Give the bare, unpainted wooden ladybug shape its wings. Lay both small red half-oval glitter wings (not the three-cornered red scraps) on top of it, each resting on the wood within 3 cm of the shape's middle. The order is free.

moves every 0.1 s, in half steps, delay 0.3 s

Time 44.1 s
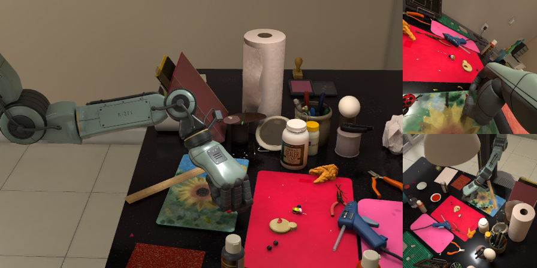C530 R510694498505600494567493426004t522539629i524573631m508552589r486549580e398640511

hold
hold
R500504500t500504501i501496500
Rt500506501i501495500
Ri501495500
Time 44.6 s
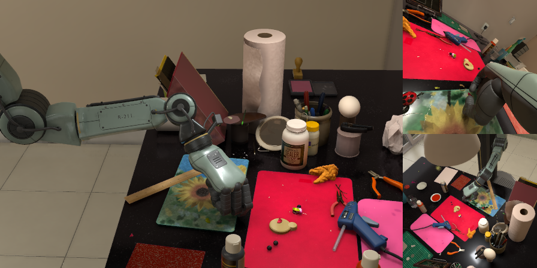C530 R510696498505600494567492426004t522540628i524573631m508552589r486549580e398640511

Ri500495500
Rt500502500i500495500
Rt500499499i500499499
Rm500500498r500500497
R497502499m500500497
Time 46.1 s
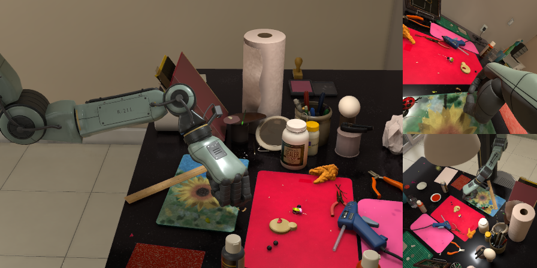C530 R510690498505600494567492426000t522544629i525567631m508552584r486550575e398640511

hold
hold
R510496493500496500500
R520492486500492500500
R533492477500486500500
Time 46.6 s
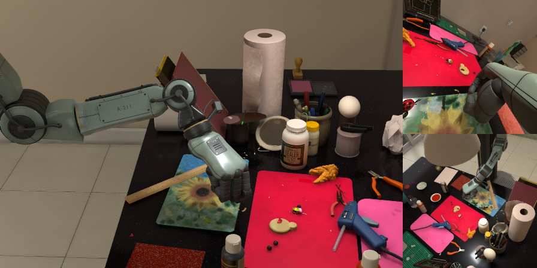C530 R510688498505600494567493426000t522544629i525567631m508552584r486550575e398640511

R547494470502482499500
R561498458502476499500
R569504452500470500500
R566508455500472500500
R554512463502478499500
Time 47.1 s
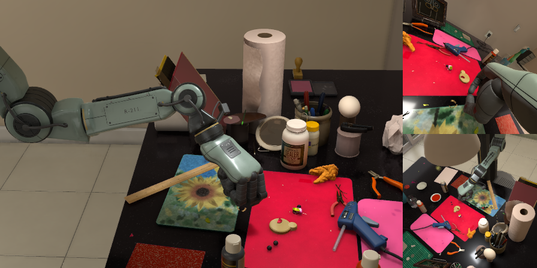C530 R519686492505600495575493435000t522544629i525567631m508552584r486550575e403637509

R536520475501484497500
R523526484501488497500
R512526492
R505520497499498498500
R500516500
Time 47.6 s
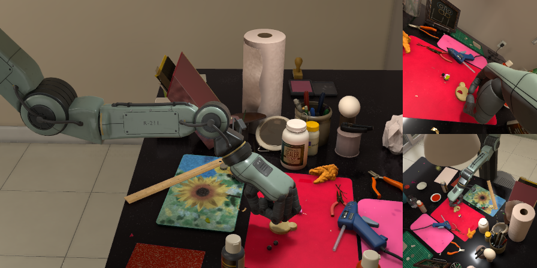C530 R534691482505600497588494453000t522544629i525567631m508552584r486550575e416628501

R499510503
hold
hold
hold
R499500498t500501500i500499500
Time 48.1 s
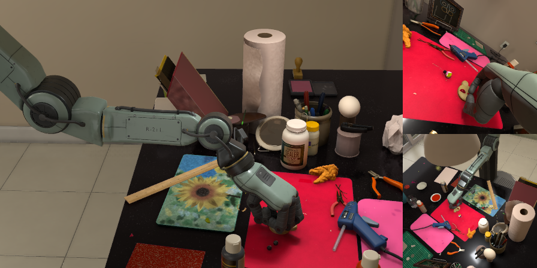C530 R534695482506600497589493454000t522544629i525567631m508552584r486550575e417627501

R499498498t500500501i500499500
Rt500499500i500501500
hold
Rt500498500i500502500
Rt500498500i499503500m500500503r500499502
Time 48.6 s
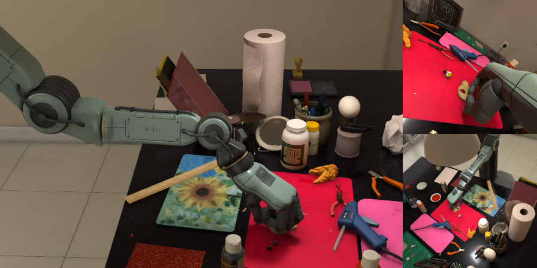C530 R534694481506600497588493454000t522544629i525567631m508552584r486550575e417627501

R500498500t501500500r500499504
R500494500t500497500i499505500
R500486500t500499500i500501500m499500503r500500503
R498470501t500496500i500504500
R494454502t500494500i499506499
R485438503t501490502i499509500
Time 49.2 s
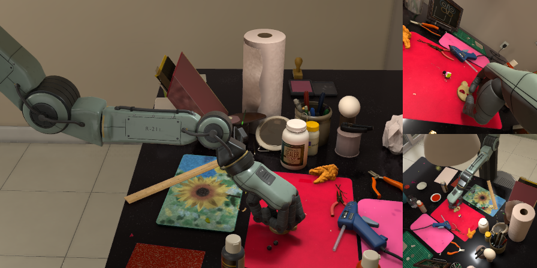C530 R534694481506600497588493454001t522541629i524572631m508552587r486549578e417627501

R475430503t500490501i498511500
R457430505t500489501i499511500m500500501
R442438508t500492499
R438452509
R442468508
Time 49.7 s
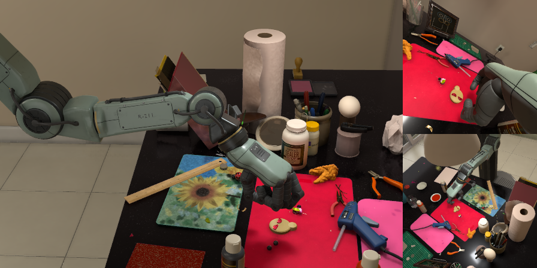C530 R530678482507600497588492454018t522531630i523583631m508552589r486549579e413631501

R453480506
R465488505
R476492504
R484496501
R493498500
